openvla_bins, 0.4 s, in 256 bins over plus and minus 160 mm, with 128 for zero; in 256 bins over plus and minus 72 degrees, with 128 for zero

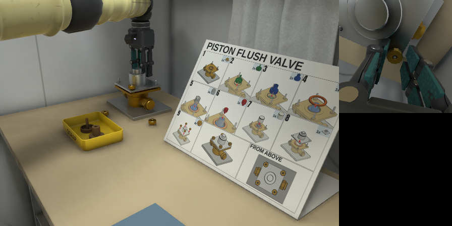R -97 -148 1216, 0 92 38, -70 -27 66, 30. Camera 437, 0 -92 -38

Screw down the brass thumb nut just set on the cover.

128 129 128 128 127 128 41
